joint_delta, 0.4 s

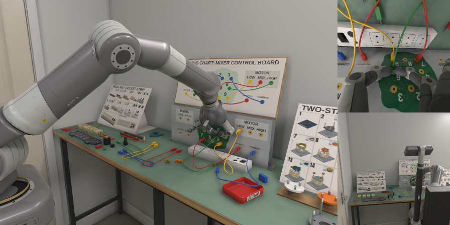R joints 36 46 40 77 -33 42 -107, 835 -91 104, 52 14 -84, -15 99 8, 4, tips 0 -16 158, 30 126 155, 0 12 160, -30 127 155. Torso joints 670. Base. Camera 47 -651 416, 65 73 -22, 75 -66 -1

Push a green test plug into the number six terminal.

R503498502505501494499501t500498500i500500500m500501500r500499500 B500500500
